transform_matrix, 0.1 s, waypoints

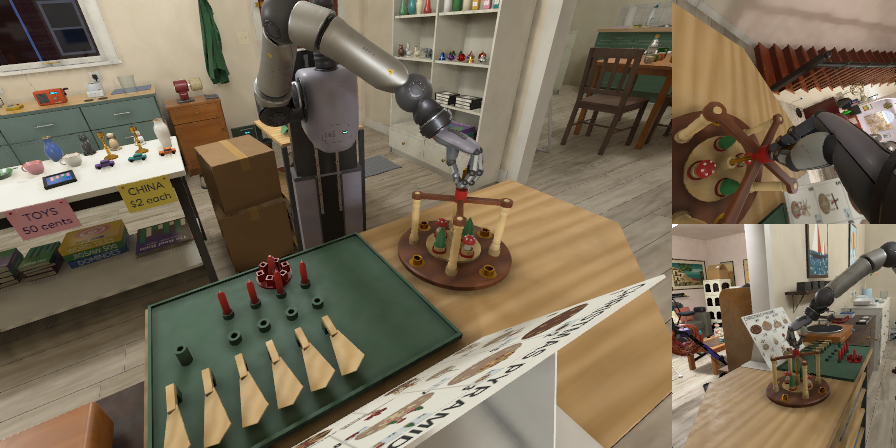R 496 167 187, 13 -1 -99, 61 79 8, 0, tips 12 35 104, 18 42 105, 3 47 105, -11 39 102. Base. Camera 1015 -211 485, -82 17 -54, 25 97 -7
matrix: -0.779 0.613 0.129 0.496 0.618 0.786 -0.006 0.167 -0.105 0.075 -0.992 0.187; gripper: 0.000; thumb: 0.012 0.035 0.104; index: 0.018 0.042 0.105; middle: 0.003 0.047 0.105; ring: -0.011 0.039 0.102
base: 0.000 0.000 0.000

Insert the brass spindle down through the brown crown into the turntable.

matrix: -0.780 0.613 0.127 0.496 0.617 0.787 -0.007 0.167 -0.104 0.073 -0.992 0.186; thumb: 0.012 0.034 0.104; index: 0.018 0.043 0.105; middle: 0.003 0.048 0.105; ring: -0.011 0.040 0.102
